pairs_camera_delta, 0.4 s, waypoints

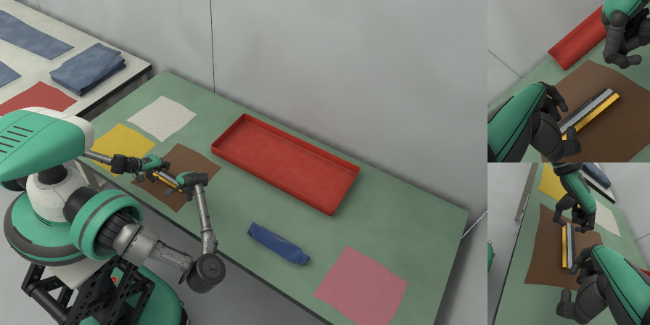R -233 125 1469, -2 65 76, -53 -65 55, 15, tips 17 26 106, 17 68 108, 6 44 74, -10 40 66, -21 39 59. L -346 56 1556, 19 57 80, -70 65 -29, 15, tips 17 -26 106, 17 -68 108, 6 -44 74, -10 -40 66, -21 -39 60. Base. Camera 1274, 3 -65 -76

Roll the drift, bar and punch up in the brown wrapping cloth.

R: position x=+0 y=+0 z=+0 grip=+1 thumb thumb_x=+0 thumb_y=+0 thumb_z=+0 index index_x=+0 index_y=-1 index_z=+0 middle middle_x=+0 middle_y=+0 middle_z=+0 ring ring_x=+0 ring_y=+0 ring_z=+0 little little_x=+0 little_y=+0 little_z=+0 | L: position x=-40 y=-11 z=-4 rotation rx=-0.7 ry=+7.8 rz=+13.9 grip=+1 thumb thumb_x=+0 thumb_y=+1 thumb_z=+0 index index_x=+0 index_y=+0 index_z=+0 middle middle_x=+0 middle_y=+0 middle_z=+0 ring ring_x=+0 ring_y=+0 ring_z=+0 little little_x=+0 little_y=+0 little_z=+0 | base forward=+0 left=+0 turn_left=+0.0
